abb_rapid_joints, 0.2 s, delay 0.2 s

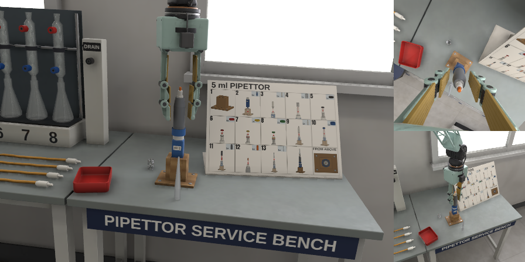R joints -36 44 99 0 37 102, 685 469 208, 1 0 -100, 92 40 1, 54. Torso joints 145. Base. Camera 834 -448 430, -10 95 -29, 99 12 5
MoveAbsJ [-35.7,43.7,98.7,-0.4,37.2,102.5], vmax, fine, tool0;
g_MoveTo 53.9;
Set_torso [144.9];
Set_base [0.0,0.0,0.0];

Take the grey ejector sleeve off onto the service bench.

MoveAbsJ [-35.7,43.7,98.8,-0.3,37.0,102.3], vmax, fine, tool0;
g_MoveTo 20.9;
Set_base [0.1,-0.1,0.0];
